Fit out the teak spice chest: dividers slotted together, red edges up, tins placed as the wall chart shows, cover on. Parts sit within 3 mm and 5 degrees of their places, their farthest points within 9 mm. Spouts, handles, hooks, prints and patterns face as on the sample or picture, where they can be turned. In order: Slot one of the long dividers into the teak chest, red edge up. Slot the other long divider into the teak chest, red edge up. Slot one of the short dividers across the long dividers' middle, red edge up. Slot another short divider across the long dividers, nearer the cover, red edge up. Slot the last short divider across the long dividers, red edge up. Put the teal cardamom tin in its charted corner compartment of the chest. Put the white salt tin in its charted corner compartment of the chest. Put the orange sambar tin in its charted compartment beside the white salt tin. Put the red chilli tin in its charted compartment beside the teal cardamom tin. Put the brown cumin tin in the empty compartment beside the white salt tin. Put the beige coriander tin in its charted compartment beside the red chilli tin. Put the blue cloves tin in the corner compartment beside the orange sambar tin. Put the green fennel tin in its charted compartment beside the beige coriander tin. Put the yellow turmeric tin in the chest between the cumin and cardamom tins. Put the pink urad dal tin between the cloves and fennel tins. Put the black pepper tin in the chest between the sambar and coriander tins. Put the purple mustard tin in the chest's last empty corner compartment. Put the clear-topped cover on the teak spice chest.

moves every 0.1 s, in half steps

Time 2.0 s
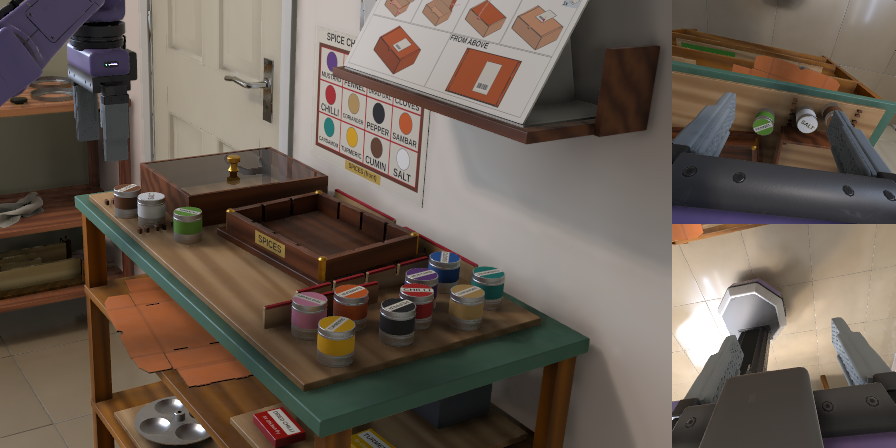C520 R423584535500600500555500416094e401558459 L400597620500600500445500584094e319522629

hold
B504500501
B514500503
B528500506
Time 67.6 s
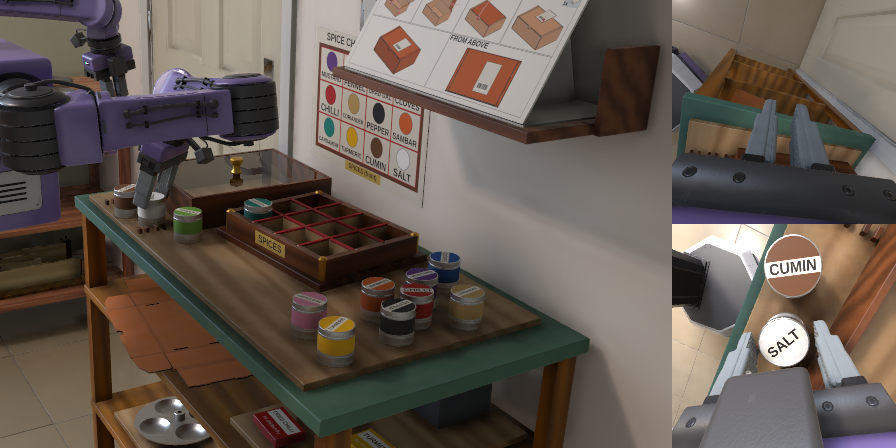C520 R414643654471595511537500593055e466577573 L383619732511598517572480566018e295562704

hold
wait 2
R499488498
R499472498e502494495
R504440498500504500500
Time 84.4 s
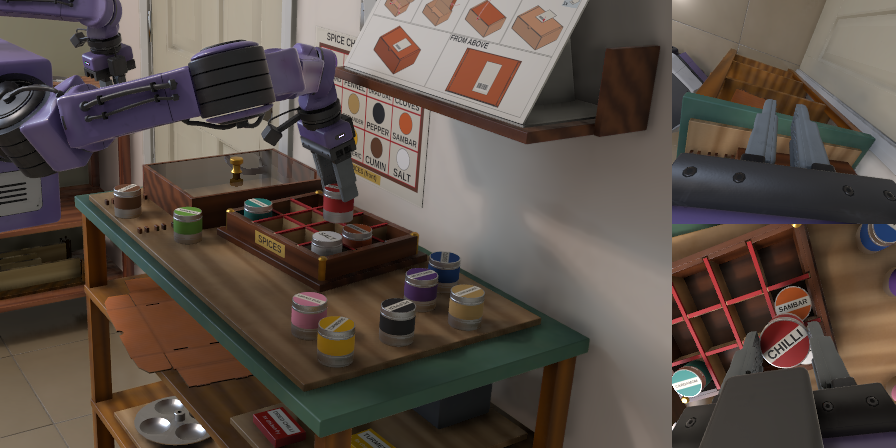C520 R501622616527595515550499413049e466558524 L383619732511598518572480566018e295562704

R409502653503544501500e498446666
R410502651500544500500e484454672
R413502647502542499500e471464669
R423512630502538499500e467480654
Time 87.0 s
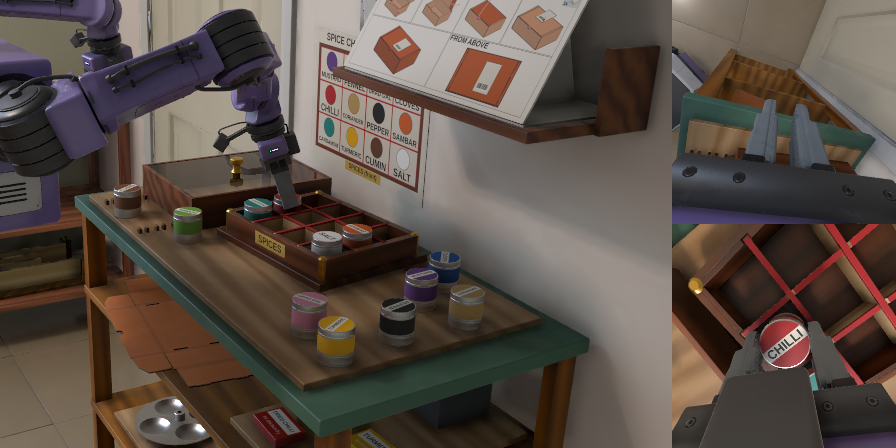C520 R479640652530595505517500401049e462556571 L382619732511598517572480566018e295562704

hold
hold
hold
R500496500
R500486500
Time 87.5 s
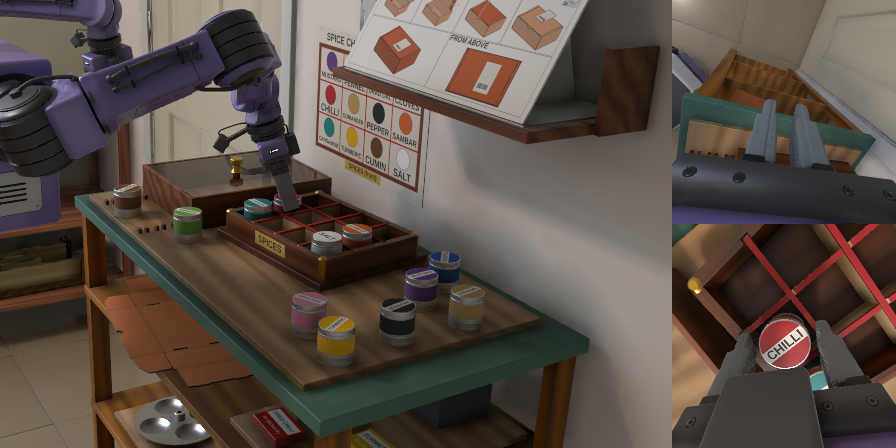C520 R479640652530595505517500401064e461556571 L383619732511598517572480566018e295562704

R497476499500498500500
R485464500498490501500
R465460505495478504500
R431468512494458507500e500492491
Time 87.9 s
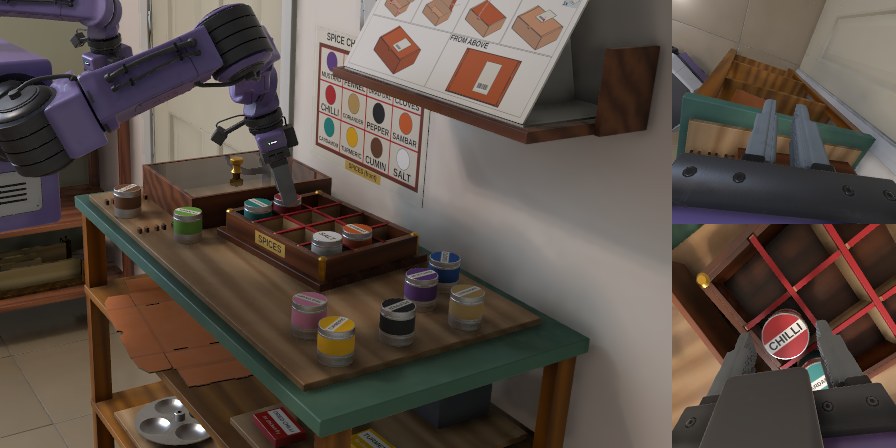C520 R478636652530595506521499402064e461554570 L383619732511598517572480566018e295562704

R400480517492438510500e503502497
R368492523492416510500e504510500
R345498527492402512500e502514510
R331500529494392511500e501520517
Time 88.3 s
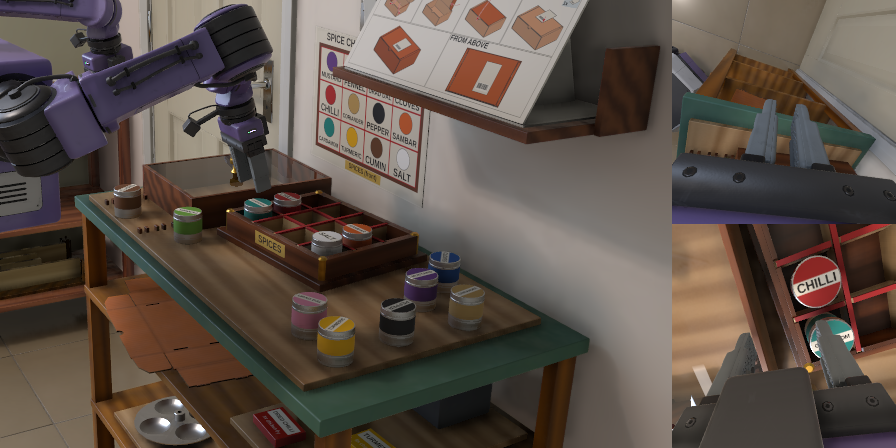C520 R460633655521597512557498418064e461554570 L383619732511598517572480566018e295562704

R324500529498388510500e500528524
R324498529501386508500e498532529
R324500529507386506500e494536536
R326500529511388504500e490538542
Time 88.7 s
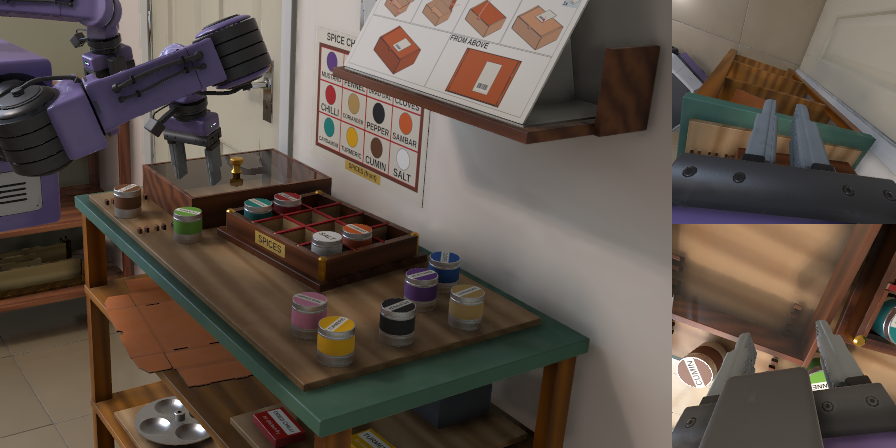C520 R433633660507598520594500465064e461558575 L382619732511598517572480566018e295562704

R332500526514392502500e485540549
R351502524513404500500e487540543
R375506520515420500500e484538542
R410514515511444499500e488534532
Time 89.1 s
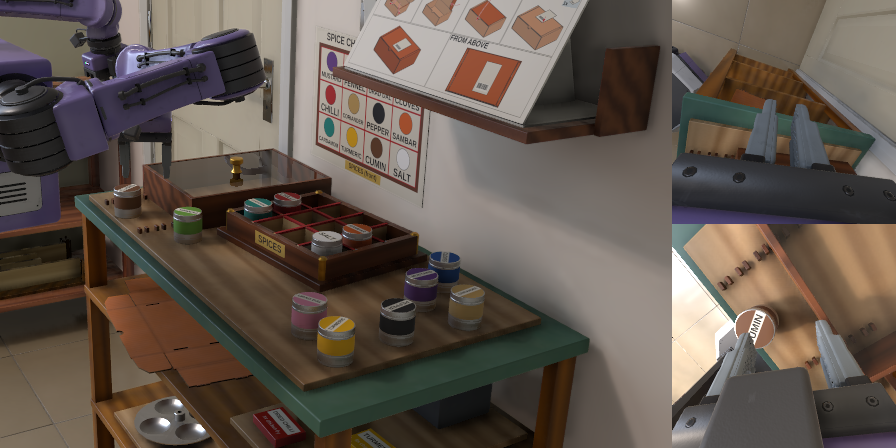C520 R409634664494596527598501518064e459564582 L382619732511598518572480566018e295562704

R442518509509464500500
R470516502
R487510501
hold
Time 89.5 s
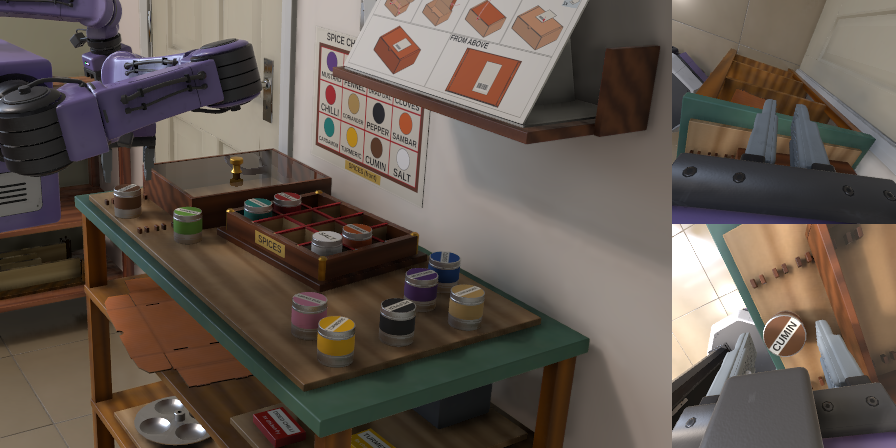C520 R401636665490595529594500533064e458568584 L383619732511598517572480566018e295563704

hold
hold
R500510500
R499520498
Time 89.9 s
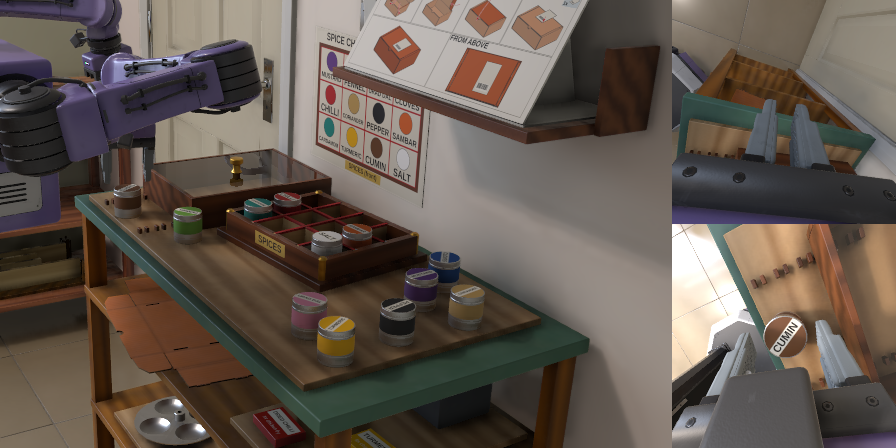C520 R401637666489595529594500533064e458568584 L382619732511598517572480566018e295563704

R499532498499500498500
R501536497
R500532500
R500524500e500516504
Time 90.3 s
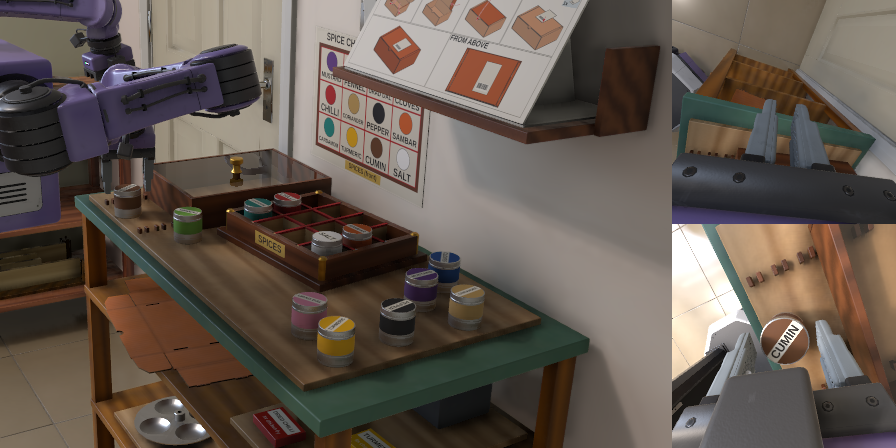C520 R401642665490595529594500533064e457570585 L382619732511598517572480566018e295563704

R500516500
R500508500500500500476
hold
hold
hold
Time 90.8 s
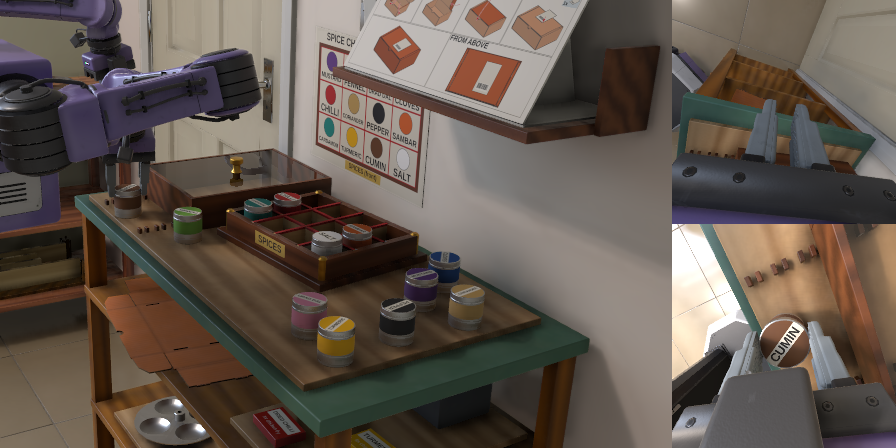C520 R401643665490595529594500533049e457571586 L382619732511598517572480566018e295562704

R502498499
R502488499
R502472499
R503440497500502500500e503470488
R508414494500506500500e504456480
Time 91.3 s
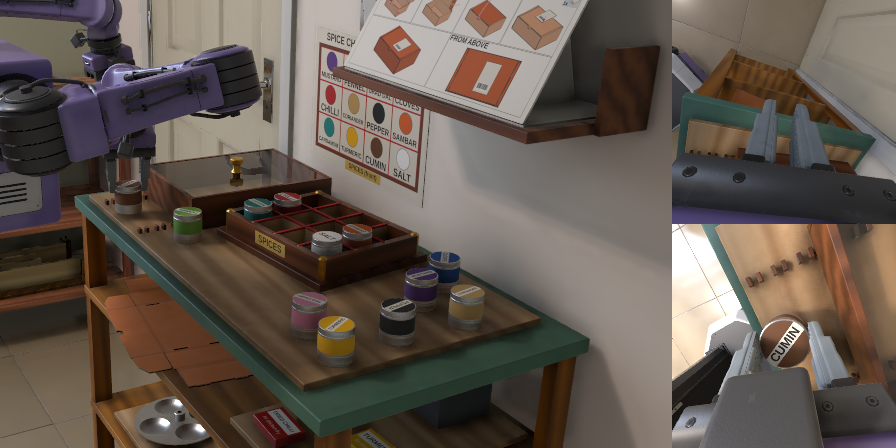C520 R401640665490595529594500533049e457569585 L383619732511598517572480566018e295563704

R527398483500518500500e511442462
R553400472500534500500e515432445
R586424452500558500500e522432424
R615450434500576500500e528440406
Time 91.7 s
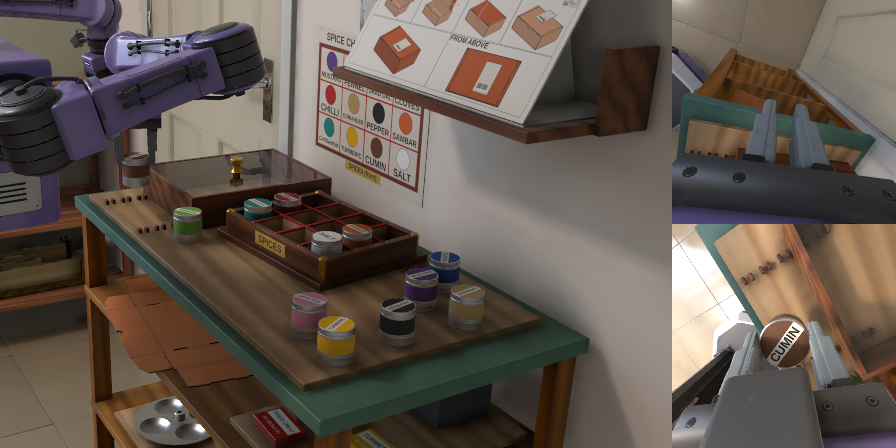C520 R408625662495595530598499519049e459560578 L382619732511598517572480566018e295563704

R638474422500592500500e528446393
R652488413500600500500e523452391
R657496411498604501500e517458391
R658500408498606501500e509464399
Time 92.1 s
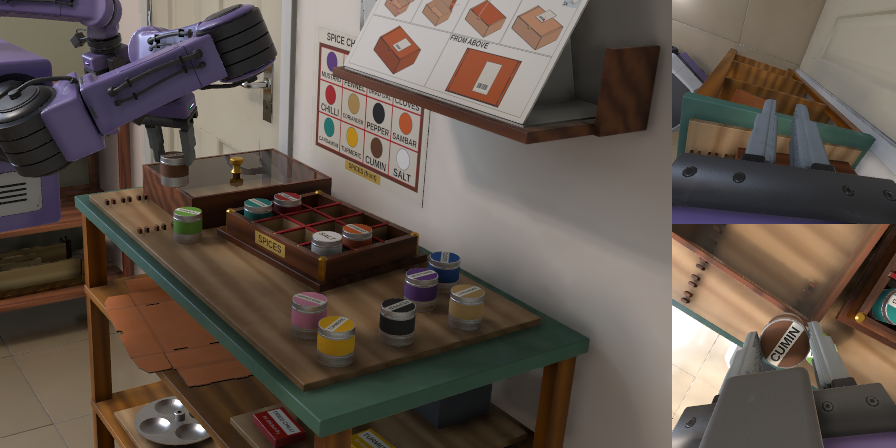C520 R430622649510595530595500469049e464552561 L383619732511598517572480566018e295562704

R658500408498608501500e505472405
R660500407500608500500e501478411
R660500407499608498500e499482421
R659502406499606498500e497486431
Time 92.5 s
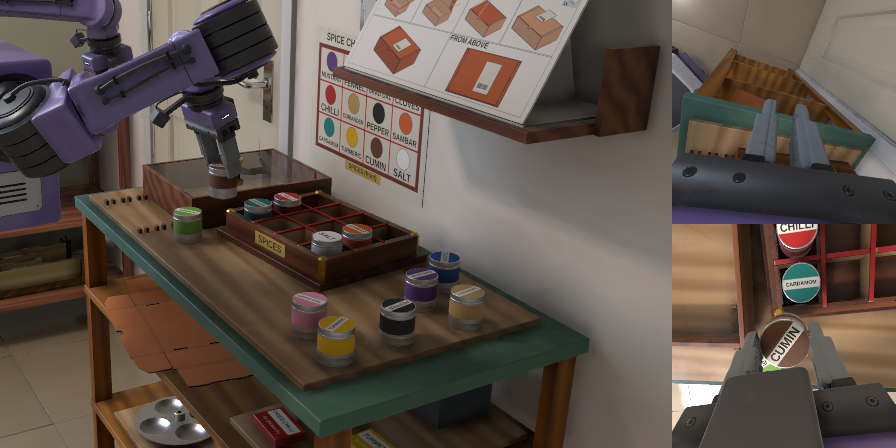C520 R454622636523595520564501423049e464548547 L383619732511598517572480566018e295563704

R657502406499606498500e496490443
R652504409499602498500e496494453
R633514420499590498500e498500468
R610524432499574498500e501506482
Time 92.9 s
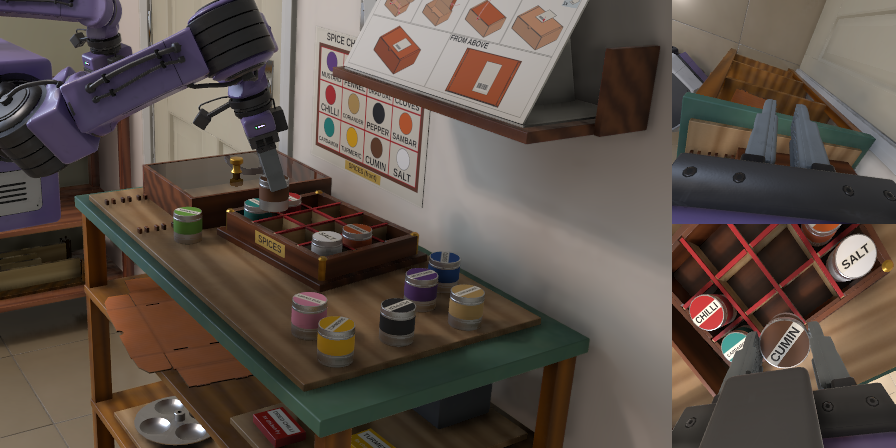C520 R477622622530595505515500401049e464547538 L383619732511598517572480566018e295562704

R577532452499552498500
R548532470499534498500
R524524485
R510512493500508500500
